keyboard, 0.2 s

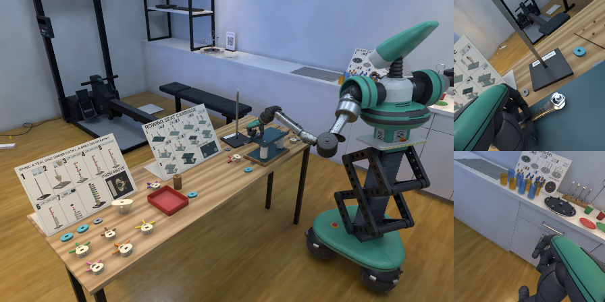R 1025 771 2127, -29 94 19, 54 -1 84, 34, tips 16 13 110, 15 80 110, 6 44 74, -10 40 66, -21 39 60. L 165 821 1598, 1 100 0, 77 -1 -63, 2, tips 18 -34 106, 18 -58 108, 7 -44 69, -10 -40 61, -21 -40 55. Base. Camera 940, 0 49 87, 100 -1 0

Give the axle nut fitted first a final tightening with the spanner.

L> x2 middle 0 0 -1 ring 0 0 -2 little -1 0 -1
